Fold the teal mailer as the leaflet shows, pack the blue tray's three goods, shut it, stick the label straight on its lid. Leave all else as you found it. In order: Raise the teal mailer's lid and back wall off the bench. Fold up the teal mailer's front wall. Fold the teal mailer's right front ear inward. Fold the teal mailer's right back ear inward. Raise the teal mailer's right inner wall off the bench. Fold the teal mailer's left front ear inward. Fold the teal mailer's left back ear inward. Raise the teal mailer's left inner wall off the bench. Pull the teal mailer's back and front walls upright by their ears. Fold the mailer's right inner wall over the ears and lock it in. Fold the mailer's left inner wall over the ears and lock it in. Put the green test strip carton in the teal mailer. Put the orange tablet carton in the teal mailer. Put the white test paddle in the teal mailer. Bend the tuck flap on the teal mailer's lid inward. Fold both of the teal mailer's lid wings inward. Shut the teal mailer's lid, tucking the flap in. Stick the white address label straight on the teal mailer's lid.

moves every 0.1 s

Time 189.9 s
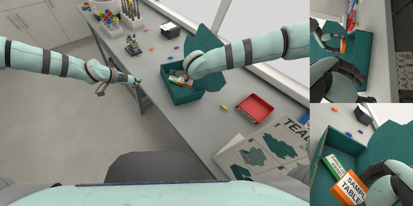C559 R539616350501600499528501596045t512509604i518567605m503566605e593534306 L473617348509586551400507506029t512481605i518440605m503440605e400533298 E499555

R501545499
R502539499
R501531499
R500522499
R500514499t501512499i499493500m501495499
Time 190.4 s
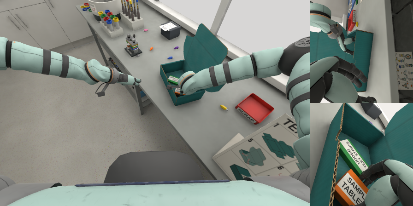C559 R539636351500600500528500596045t512509604i518567605m503566605e590549308 L473618348509586551400507506029t512481605i518440605m503440605e400534298 E499555

R500508499
R500503499
hold
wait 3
R501499499
hold
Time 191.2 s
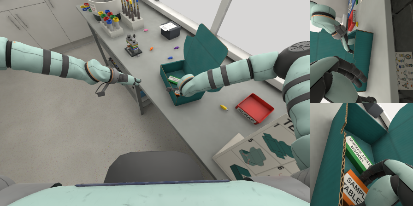C559 R539639351500600500528500596045t513509604i518567606m504566605e590551308 L473618348509586551400507506029t512481605i518440605m503440605e400534298 E499555

R501498498
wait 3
Rt501506500i500496500m500497500
Rt500501500i500499500m500499500
Rt500499500i500501500m500501500
Rt500499500i500502500m500502500
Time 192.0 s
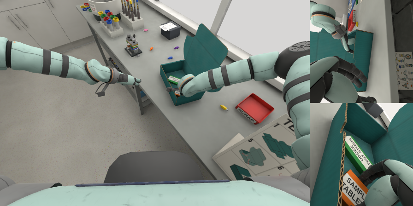C559 R539639350500600500528500596047t513507605i518568606m504567606e590551308 L473618348509586551400507506029t512481605i518440605m503440605e400534298 E499555

Rt500498500i500503500m500503500
Rt500497500i500503500m500503500
Rt500496500i500505500m500505500
Rt500499500
Ri500502500
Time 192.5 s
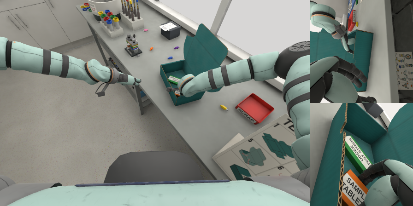C559 R539639351500600500528500596056t513505605i518574606m504573606e590551308 L473618348509586551400507506029t512481605i518440605m503440605e400534298 E499555

Rm499501500
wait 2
R501489500
R501478500e501484500
R500467499e503476499
R500457499e504471497
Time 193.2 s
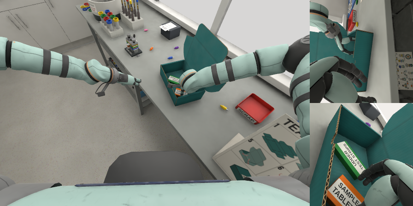C559 R539630351500600500528500596056t513505605i518574606m503573606e591544308 L473618348509586551400507506029t512481605i518440605m503440605e400534298 E499555

R500452499
R501449497499501500500
R507452483494503503500
R515455468489504506500
R519456461486505507500
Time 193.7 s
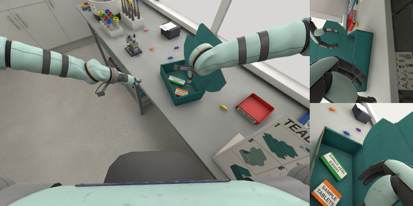C559 R542604344495600492531509595056t513505605i518574606m503573606e600526300 L473618348509586551400507506029t512481605i518440605m503440605e400534298 E499555

R520457459485506507500
R519458460485506507500
R521459462485507507500
R529464464485509503500
R537472469485511498500
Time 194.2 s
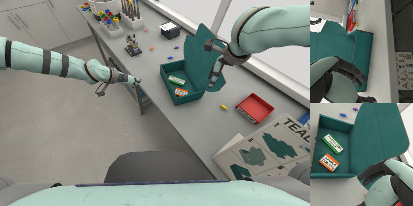C559 R554583322481593469540536584056t513505605i518573606m503573606e616514279 L473617348509586551400507506029t512481605i518440605m503440605e400534298 E499555

R546489482487514491500
R553506497490516484500
R554518507493515480500
R552524513496513480500
R553524515498511484500
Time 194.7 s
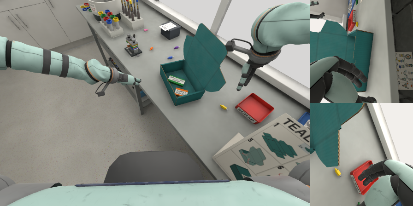C559 R582586321495590458570533563056t513505605i518573606m503573606e619515274 L473617349509586551400507506029t512481605i518440605m503440605e400534298 E499555

R554523513500508489500
R557521511503505496500
R558518511505502502500
R560516511507499507500
R561515510509497511500
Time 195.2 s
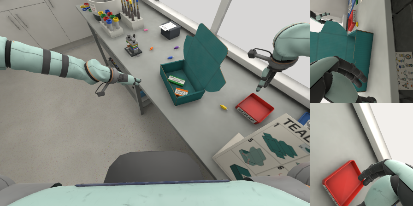C559 R612598328493592462575530559056t513505605i518573606m503573606e626523266 L473617348509586551400507506029t512481605i518440605m503440605e399534298 E499555

R561514509509496513500
R561512507509495514500
R561512500509496511500
R562512492508498507500
R558511482506499502500
